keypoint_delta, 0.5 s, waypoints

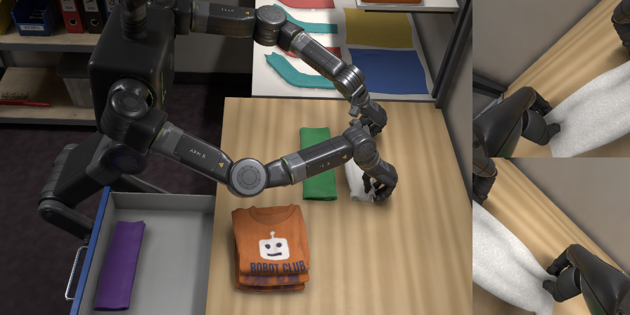R 387 1191 973, -12 99 -1, 99 12 3, 2, tips 15 30 124, 21 47 125, 5 48 126, -13 47 122, -28 49 109. L 403 1190 1184, -9 100 1, -99 -9 11, 2, tips 15 -28 124, 21 -45 124, 4 -46 125, -12 -47 122, -28 -49 109. Base. Camera 2009, 0 74 68, 100 0 0

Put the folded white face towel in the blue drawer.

R498494500505500500496499499t506545477i497477487m501486493r500500500l500500500 L498493500505501499496500500t506453476i497521488m501510493r500500500l500499500 B500500500
